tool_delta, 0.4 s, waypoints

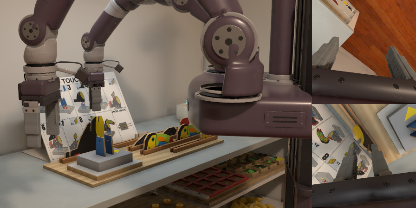R -212 303 1527, 0 100 0, 35 0 -94, 30. L -242 249 937, 0 100 0, -15 0 -99, 94. Base. Camera 1267, 0 19 98, 100 0 0

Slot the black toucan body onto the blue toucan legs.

R500496529500499449500 L500500500 B500500500
